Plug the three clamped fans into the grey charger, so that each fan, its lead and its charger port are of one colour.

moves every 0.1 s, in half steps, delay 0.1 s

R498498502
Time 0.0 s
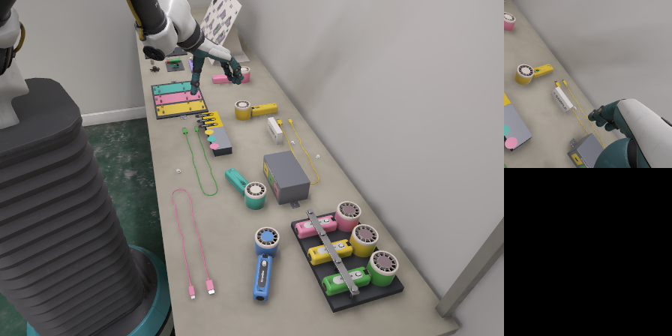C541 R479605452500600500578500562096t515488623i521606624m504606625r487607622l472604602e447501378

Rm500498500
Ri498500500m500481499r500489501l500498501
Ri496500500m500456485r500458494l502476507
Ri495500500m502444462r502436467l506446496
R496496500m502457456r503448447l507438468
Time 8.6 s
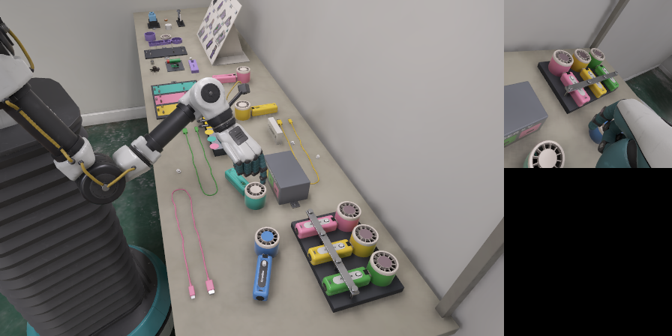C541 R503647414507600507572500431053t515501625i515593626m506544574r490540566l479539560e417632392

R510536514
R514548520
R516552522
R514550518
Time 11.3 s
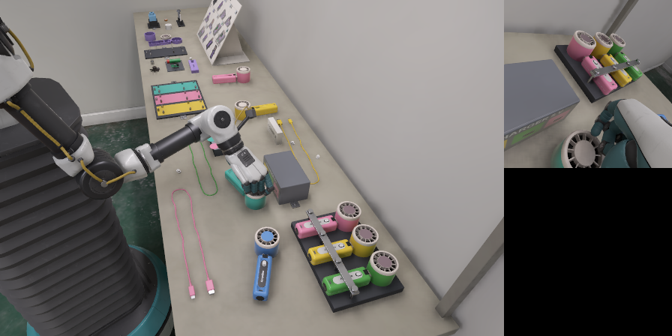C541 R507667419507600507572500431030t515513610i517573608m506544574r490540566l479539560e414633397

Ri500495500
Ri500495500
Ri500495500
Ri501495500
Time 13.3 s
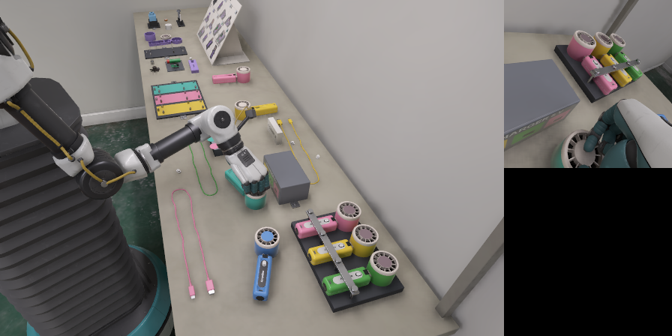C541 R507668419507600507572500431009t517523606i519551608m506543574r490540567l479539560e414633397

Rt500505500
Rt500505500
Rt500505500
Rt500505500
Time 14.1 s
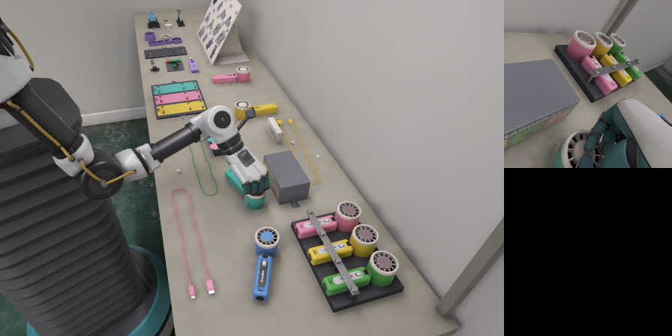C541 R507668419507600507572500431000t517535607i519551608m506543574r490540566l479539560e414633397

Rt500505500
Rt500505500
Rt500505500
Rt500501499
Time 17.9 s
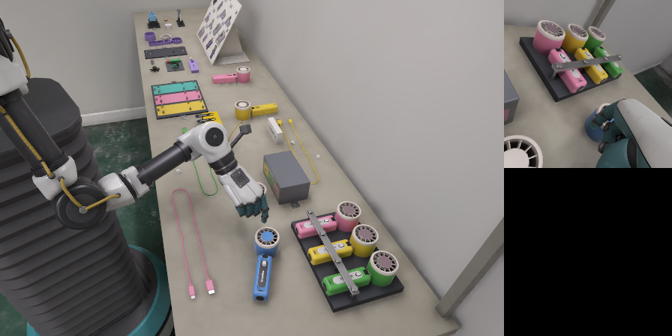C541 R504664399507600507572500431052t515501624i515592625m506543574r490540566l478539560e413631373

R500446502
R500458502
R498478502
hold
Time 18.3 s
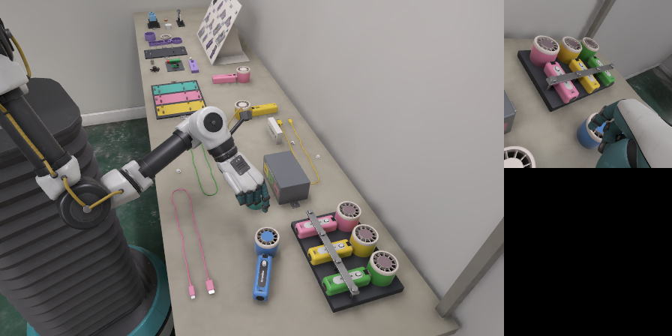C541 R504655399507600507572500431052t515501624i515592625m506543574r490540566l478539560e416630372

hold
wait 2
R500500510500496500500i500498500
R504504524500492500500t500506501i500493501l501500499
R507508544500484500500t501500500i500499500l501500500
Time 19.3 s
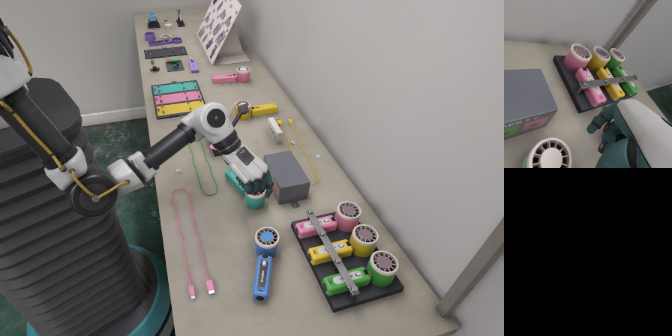C541 R507659415505600508585500447047t515504624i515589625m506543574r490540566l479539560e415633386

R503530532500488500500i500502500
R502532512
R500532504l500500499
R498524500
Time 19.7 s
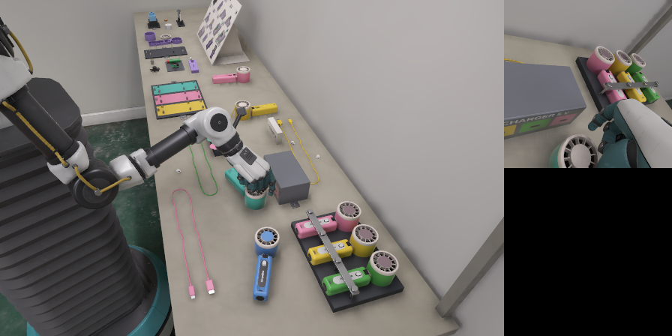C541 R508667419504600508587500452049t515503624i515591625m506543575r490540566l479539560e413634390

R496514500t500501499i499496496
R498506500t501508494i500487483
R498504502t501512484i501489483
R498502502t501511491i500498499m500500499r500500499
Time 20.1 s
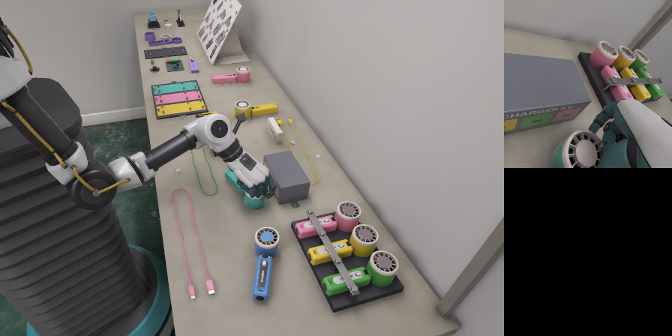C541 R508669419505600508587500451038t516509619i515581612m506543575r490540566l478539559e413634390

R498500502t500506502i501500510m500500498r500500498l501500499
R498498500t499505508i501490509m500500497r500500497l501500497
Rt500506506i502484501m500500497r500500497
Rt500509501i501484496m500500497r500500497
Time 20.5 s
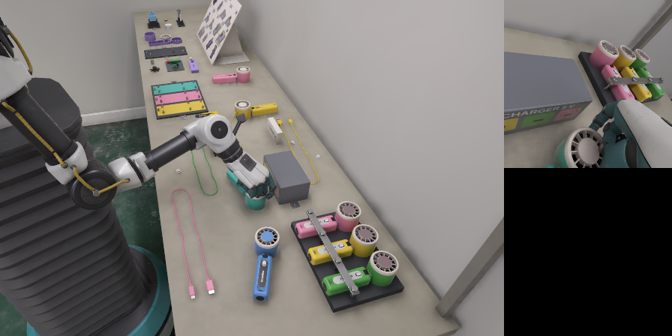C541 R508669419505600508587500451036t516511621i515582621m506544572r490540563l479539557e412634390

Rt500511497i501487495m500500497r500500497l501500498
Rt500513496m500500497r500500497l501500498
R498498498i501489497m500500497r500500497l500500498
R496496492t500511497m500500497r500500497l500500498
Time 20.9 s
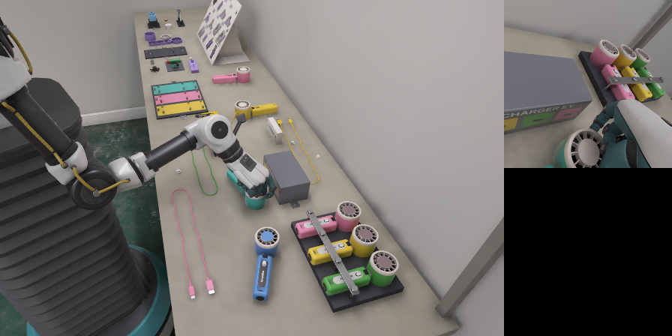C541 R508670419504600508587500451035t516514620i515583619m506544568r491540560l479539555e413634389

R494494478t500508498i502487498m500500497l500500498
R491494464
R491494454t498508498i502485497m500500497r499501498l500501498
R489494450
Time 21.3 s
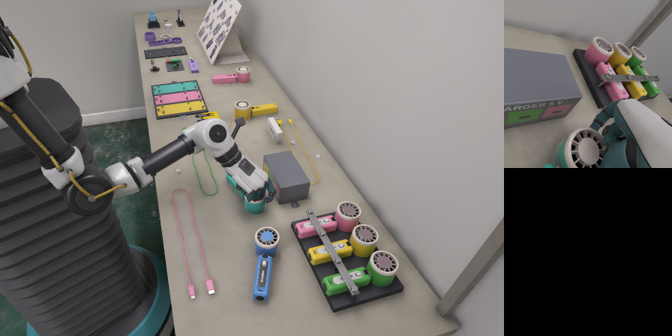C541 R506670412505600508587500451036t516512620i516582618m506544565r490540558l479540553e412634382

R489494448
R489496450t501512499i501488498m500501499r500502499l500501499
R491498460
R494498474
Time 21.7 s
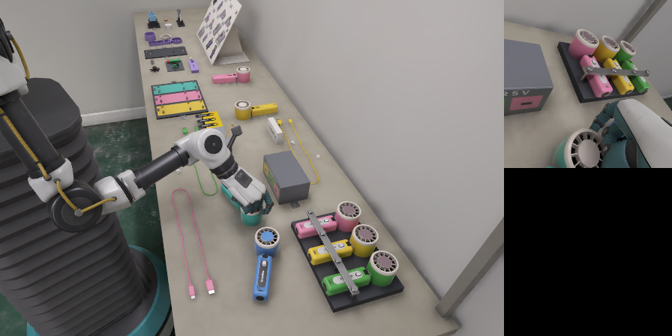C541 R504670401505600508587500451037t516510619i515580618m506544563r490542556l478541551e410631369

R496498486
R498498494
hold
hold
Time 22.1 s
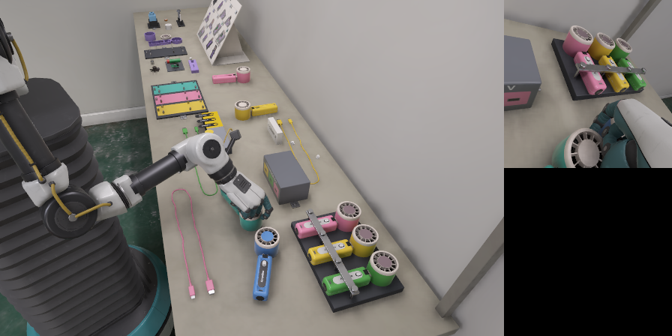C541 R504670399505600508587500451037t516510620i515580618m506545563r490542556l478541551e410631367

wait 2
Rt500506499i500494499
Rt500499500i500499500
Rt500499503i500502504
Rt500497506i501501507
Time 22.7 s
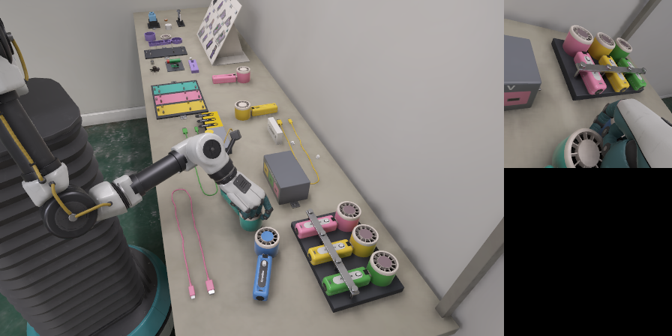C541 R504670399505600508587500451039t516509619i515581618m506545563r490542556l478541551e410631367

Rt496498505i500503507
Rt499499502i500503504m500500501
Rt503498500i500505501m500499505r500498503l501498502
Rt502497500i500504500m500499506r500498506l500498505
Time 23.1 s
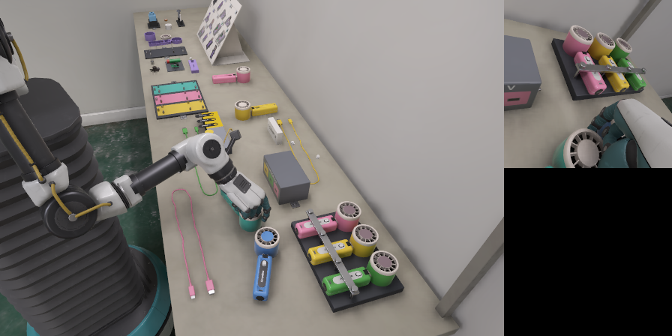C541 R504670399505600508587500451043t514507625i515585626m506545563r490542556l478541551e410631367

Rt500497500i500504500m500500506r500499505l500499504
R498494502m500500506r500500503l500500503
R498488502t499499500i500502500m500500505r500500502l500501503
R500480502m500500504r500500502
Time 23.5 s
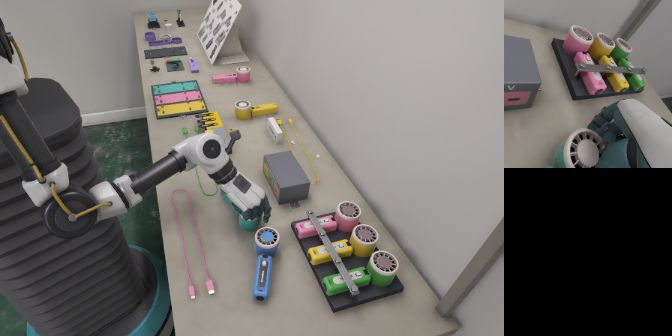C541 R504669399505600508587500451048t515504625i515590626m506544571r490540562l478539556e410631367

R500468502r500500502l500500503
R498452500r500500502
R498442500r500500502
R498440502500498500500r500500502l501500501
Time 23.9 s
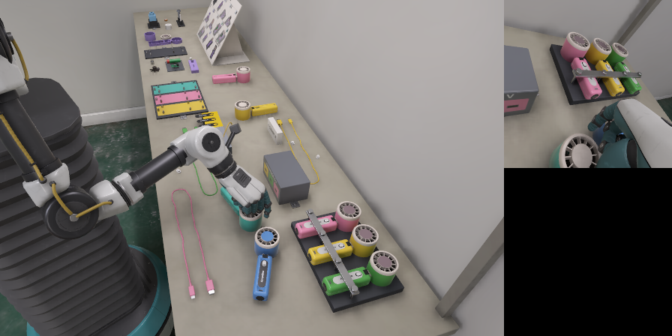C541 R504662399505600508587500451049t515503625i515590626m506544574r490540564l478540559e413629364

R500452502
hold
R500492502
hold
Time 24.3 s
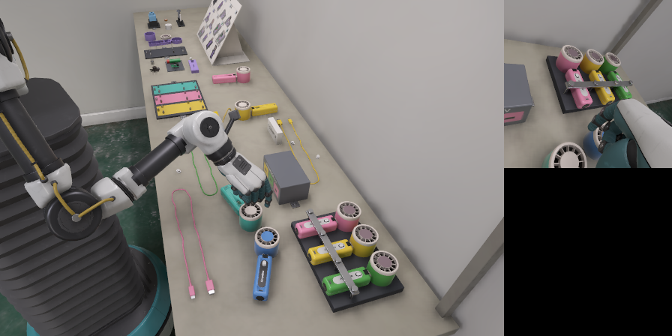C541 R504655399505600508588500452049t515503625i515590626m506544574r490540566l479540560e415627362

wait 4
R500498502
hold
hold
hold
R498496502500496500500t501503497i500493491
R498496502500490500500t501508490i501489483
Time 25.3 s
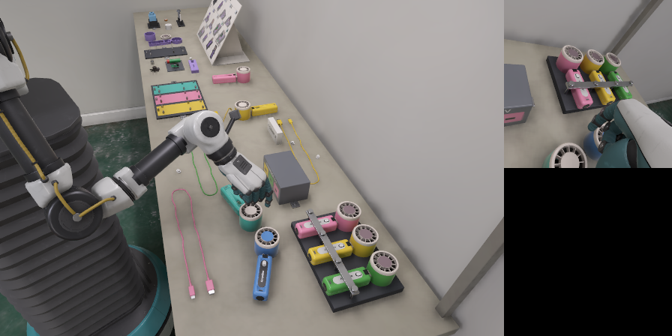C541 R504655400505600508588500453047t515504624i515588624m506544574r490540566l479540560e415627362

R500496500502480500500t501512482i501489483
R500496500504472498500t500509485i501491490
R500494500504466498500t500510490i501490497
R498494500502464500500t500510497i500494500
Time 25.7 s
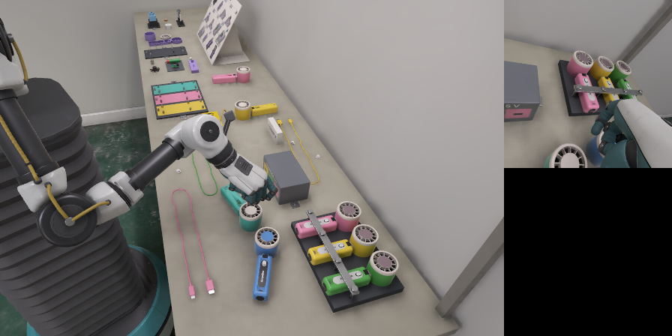C541 R505655399503599511595500470027t516517607i516574608m506544574r490540566l479540560e416622353

R498494500502462500500i501495500
R498494502504462500500t500502500i500496500
R500494502504462500500
R500494502504464500500t500499500i500498500
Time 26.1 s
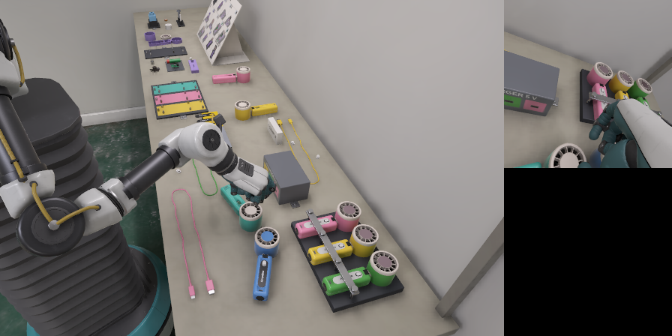C541 R504654399499599513600501500018t516523607i517567608m506544574r490540566l479540560e419610339

R500494502504464500500t501503500
R500494502504464500500t501500500
R500494502502462500500t500502499i500497499m500500499r500500499l500500499
R500494502502462500500t500502500i500500499m500500501r500500501l500499500
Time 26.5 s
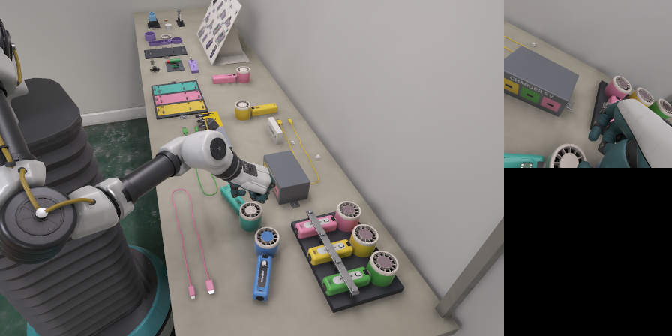C541 R504653399496599515597500524016t517524606i517567608m506544574r490540566l479540559e424595330

R500494502502462502500t500503499i500498499m499500500r500500499
R500494502504464502500t500502500i500501500m500500501r500500501
R502496502502464502500
R502496502500464502500
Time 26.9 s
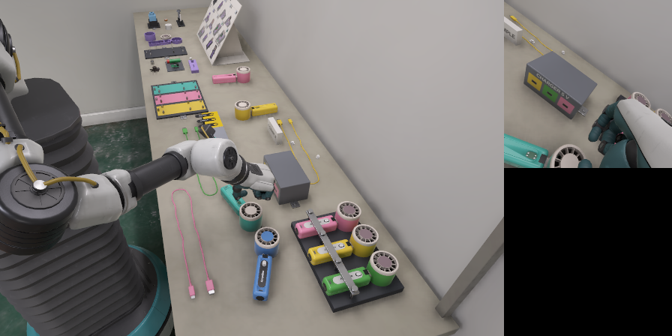C541 R504653399491599515587501548013t517527606i517566607m506544574r490540566l479539560e430583327

R500494504502462502500
R500492500504462502500
R500494500504464502500
R500494502502464502500
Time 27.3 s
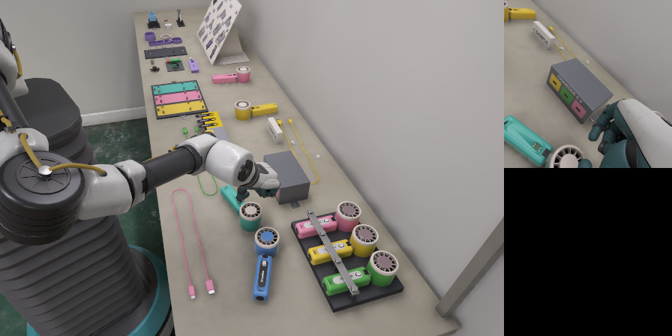C541 R505652399486598513572501570013t517527606i517567607m506544574r490540566l479539560e434581329

R498494504502462502500
R498494504502460502500
R498494504502462502500
R498494504502462502500
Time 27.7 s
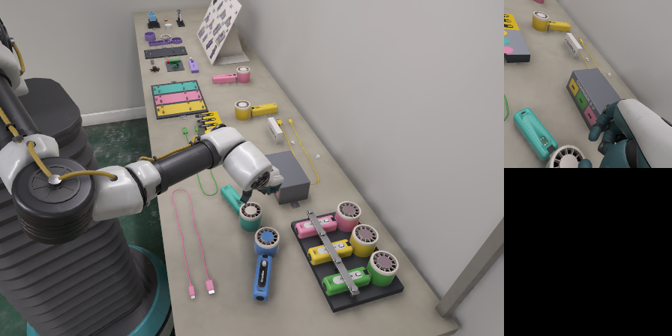C541 R505652399481598510547500588013t517527606i517567607m506544574r490540566l479539560e435588334

R498494502502462502500
R498494502502466502500
R498496502502478502500
R498496502500490500500
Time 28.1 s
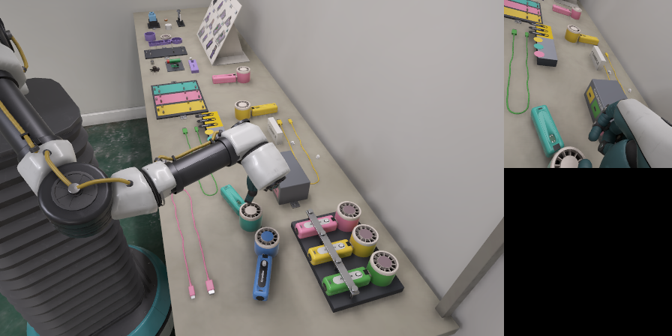C541 R505651400478597508529499596013t517527606i517567607m506544574r490540566l479539560e438595341

hold
hold
hold
B499500501
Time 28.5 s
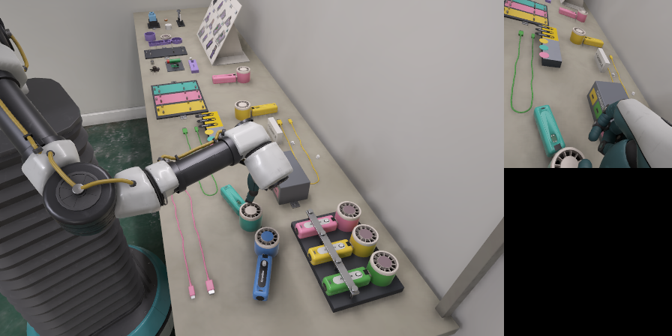C541 R504651400478597507528500596013t517527606i517567607m506544574r490540566l479539560e438595341

B496501509
B488502523
B480503540
B472504554
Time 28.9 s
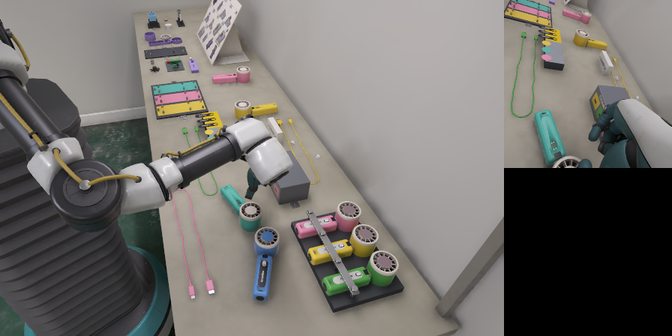C541 R503652408477597506522500598013t517527606i517567607m506544574r490540566l479539560e439595344

B468505563
B465505567
B466505567
B468505564
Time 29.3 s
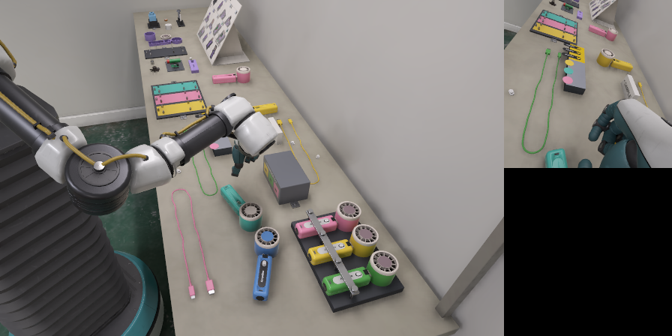C541 R490651428477597501503500600013t517527606i517567607m506544574r490540566l479539560e441595354

B473504554
B479503541
B487502525
B496501510
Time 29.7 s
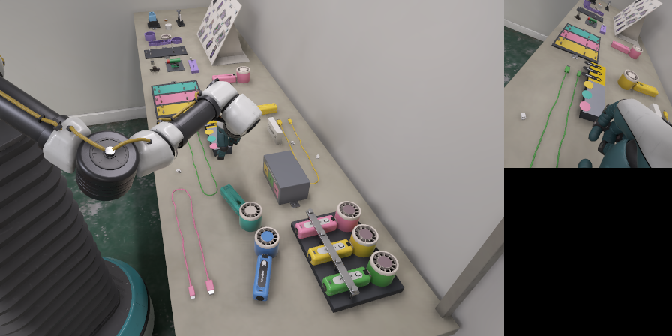C541 R480651440477597498490500599013t517527606i517567607m506544574r490540566l479539560e441596361

hold
hold
hold
hold
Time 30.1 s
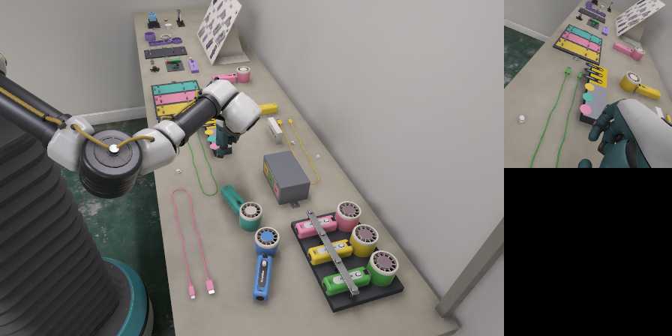C541 R481651442477597498490500599013t517527606i517567607m506544574r490540566l479539560e441595362

hold
R496496489500494500500
R497496481500488500500
R497496466499478502500
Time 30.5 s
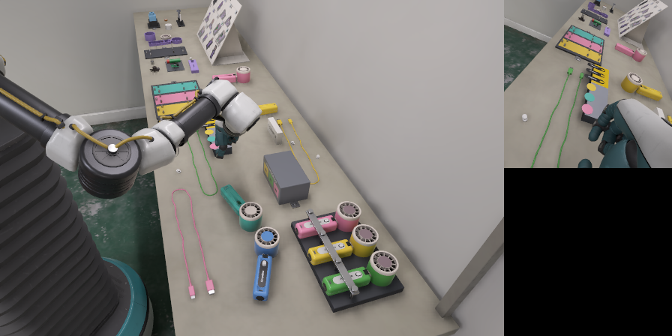C541 R480651439477597497486500599013t517527606i517567607m506544574r490540566l479539560e441595361

R495498450497470503500
R494496439497464503500
R493496436497462501500
R493496436497460501500
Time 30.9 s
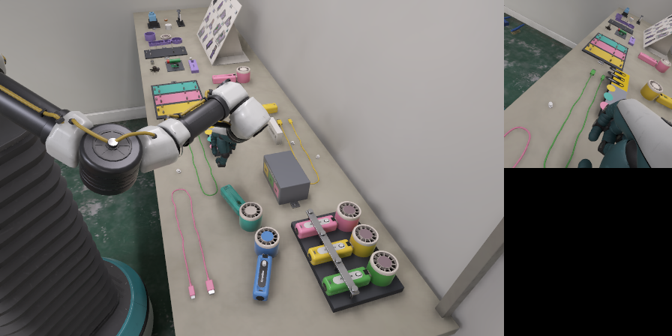C541 R480651427477597490462501593013t517527606i517567607m506544574r490540566l479539560e443591360

R495496437497460503500
R492496438497460503500
R492496438497462503500
R493496436497462503500
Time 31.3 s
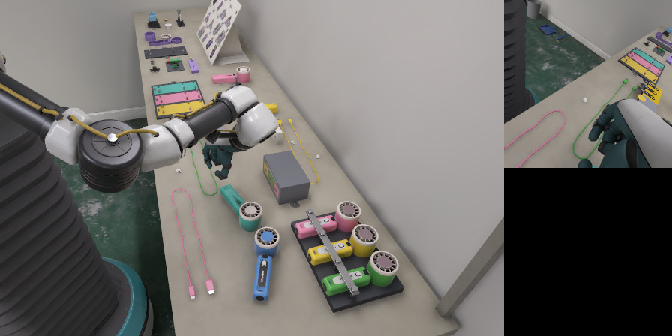C541 R479651414480596482438501578013t517527606i517567607m506544574r490540566l479539560e444589360

R494496434497460503500
R494496434495460502500
R493496436495460502500
R492496438497462503500
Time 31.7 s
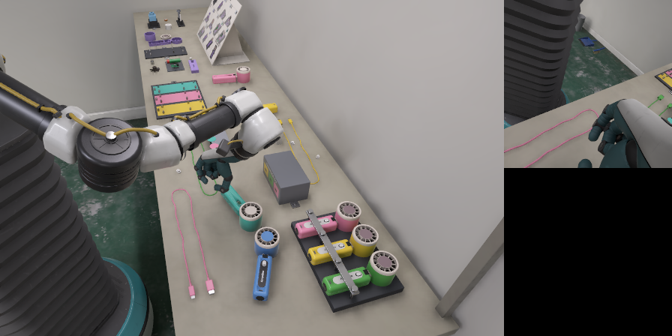C541 R478651400484595475418502557013t517527606i517567607m506544574r490540566l479539560e444588358

R490496437497462501500
R491496435497460501500
R491496435497460503500
R493496436497460503500
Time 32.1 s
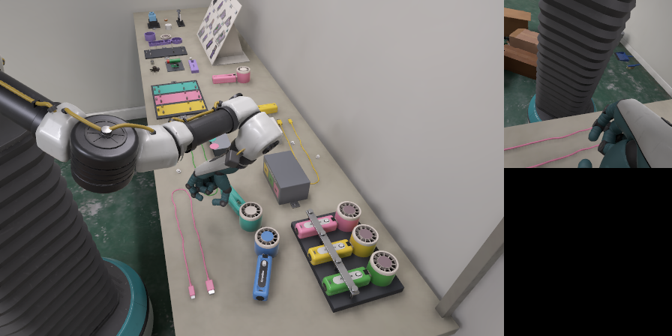C541 R478651386491595470405501532013t517527606i517567607m506544574r490540566l479539560e444583354

R493496436497462503500
R492500438497462503500
R491506441496462500500
R492518448496460500500
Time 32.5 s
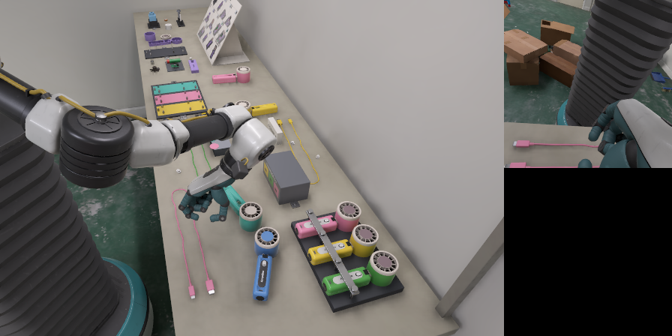C541 R477652373499594466400500504013t517527606i517567607m506544574r490540566l479539560e445574350

R491528455497460501500
R492540464497462501500
R493542471496466498500
R494536480496474498500
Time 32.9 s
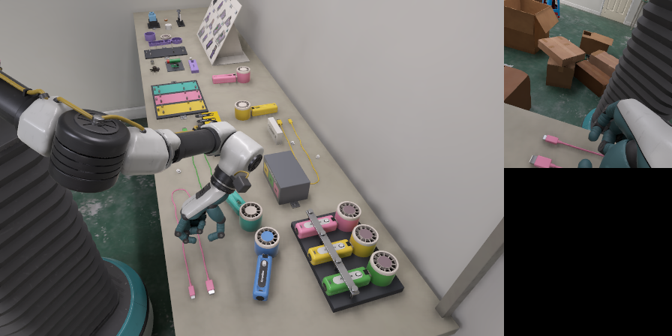C541 R476661364509593465403500475013t517527606i517567607m506544574r490540566l479539560e441580347

R495520487498482499500
R495508496
hold
hold
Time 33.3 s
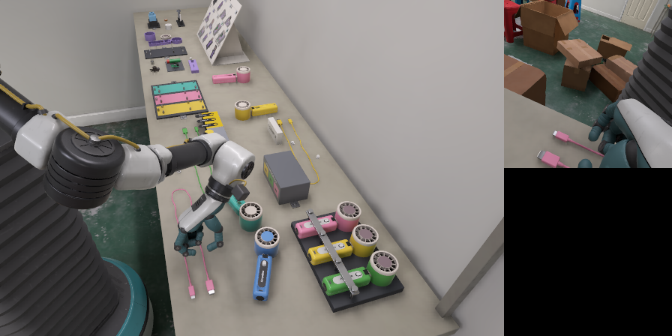C541 R476664363511593465405500469013t517527606i517567607m506544574r490540566l479539560e439584347

hold
R501504494
R505512485
R509528474
R513538464
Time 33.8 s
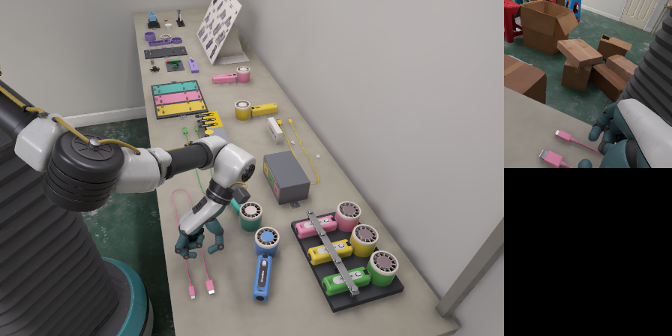C541 R477666361511593465405500470013t517527606i517567607m506544574r490540566l479539560e438588347

R511546465
R510544472
R505540483
R501530494
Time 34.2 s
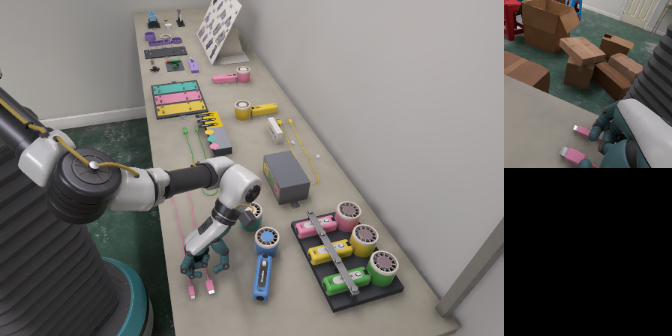C541 R480676354510593465405499470013t517527606i517567607m506544574r490540566l479539560e433600351

R497520501
R497512501
R497504501
hold
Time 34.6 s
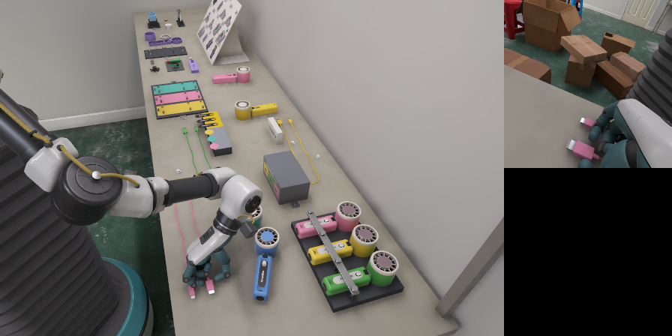C541 R480681353510593465405499470013t517527606i517567607m506544574r490540566l479539560e431604354

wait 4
R497494501
hold
hold
hold
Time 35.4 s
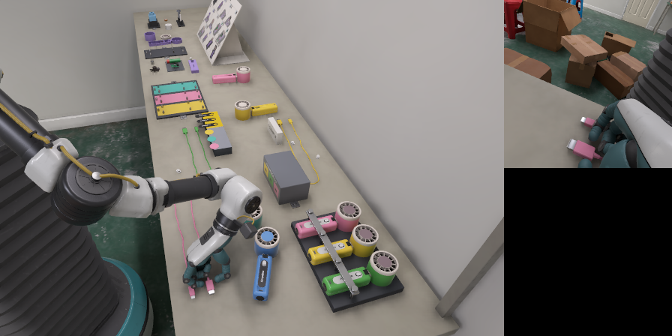C541 R480681354511593465405500470013t517527606i517567607m506544574r490540566l479539560e432604354

R497498501
hold
R497500503
hold
hold
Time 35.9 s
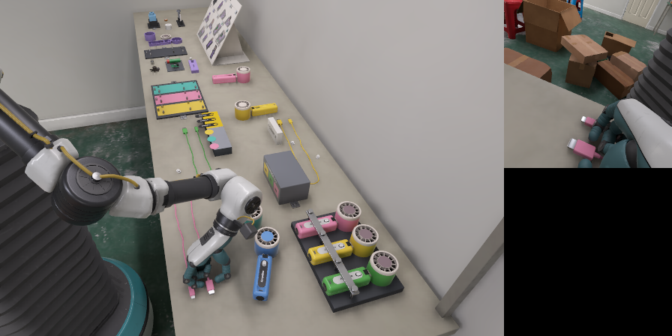C541 R480681354511593465405499469013t517527606i518567607m506544574r490540566l479539560e431604355

hold
Ri499501501
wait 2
R502494501
R506492502501498498500
R509494504501496498500
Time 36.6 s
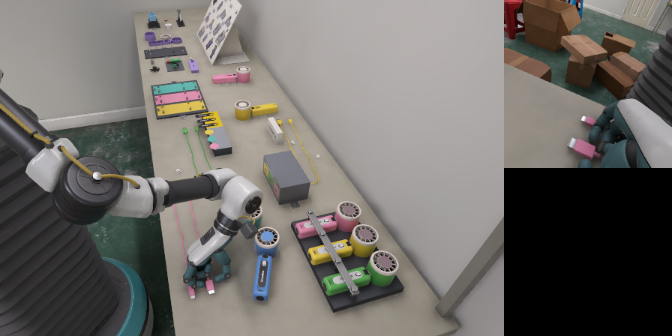C541 R481681354511593465405500469013t517527606i517567608m507544574r490540566l479539560e432604355

R509498504498494499500
R503504503
R497504503500498500500i500499499
R496502500
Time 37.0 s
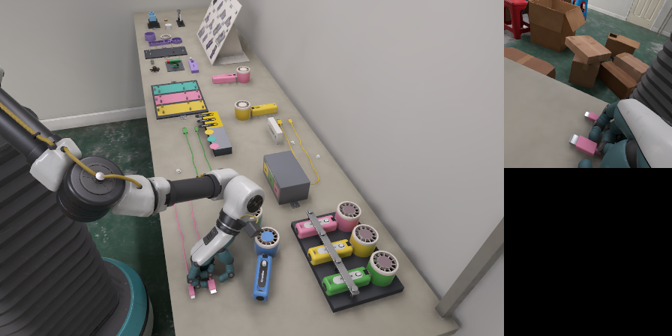C541 R482682354512593465406499467013t517527606i517567608m507544574r490540566l479539560e431607358

hold
hold
Rt500503501i500497501
Rt501504500i501495500
